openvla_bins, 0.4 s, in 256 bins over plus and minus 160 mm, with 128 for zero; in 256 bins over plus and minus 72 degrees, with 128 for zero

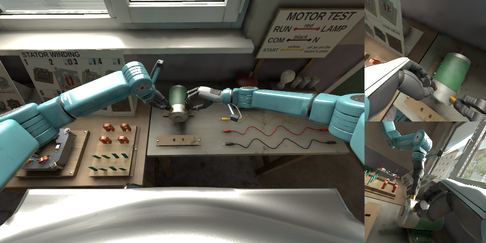R 36 -68 627, -64 39 66, -71 -62 -32, 20, tips 14 29 124, 24 65 125, 6 64 125. L -70 -67 624, 64 37 67, 71 4 -70, 19, tips 15 -30 124, 24 -64 125, 6 -64 125. Base. Head 0 60. Camera 1417, 0 -50 -87

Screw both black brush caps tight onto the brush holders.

127 128 128 76 159 181 12 129 131 127 128 127 127 128 127 128 128 128 128 180 158 182 10 128 132 130 128 125 129 128 126 129 128 128 128 128 128
